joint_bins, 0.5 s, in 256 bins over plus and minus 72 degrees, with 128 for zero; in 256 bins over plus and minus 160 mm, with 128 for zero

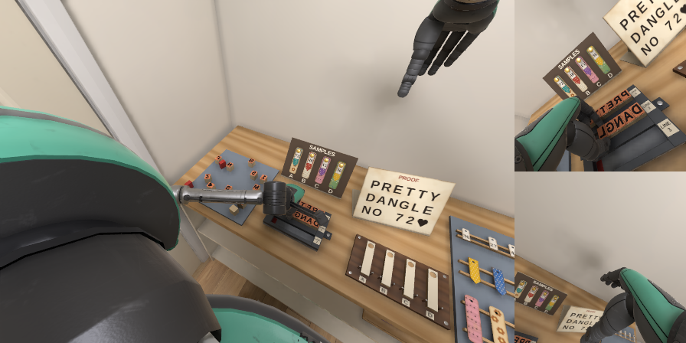R joints 110 11 -85 77 -109 86 -115, 552 52 1225, 0 0 -100, 100 0 0, 96, tips 15 -12 123, 21 106 124, 4 106 125, -13 107 122, -28 104 102. L joints 17 50 -50 122 8 -72 68, 401 170 838, 1 -1 -100, -99 -12 -1, 11, tips 15 -27 124, 15 -61 125, 7 -45 63, -10 -42 56, -22 -42 51. Torso joints 334. Base. Head 37 46. Camera 83 49 1389, 52 42 -74, 60 -80 -3

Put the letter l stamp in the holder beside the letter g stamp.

128 128 128 128 128 128 128 255 128 128 128 128 128 128 128 128 128 128 128 128 128 128 128 128 128 128 128 128 128 128 34 126 140 131 126 117 131 128 128 128 128 128 128 128 128 128 128 128 128 128 128 128
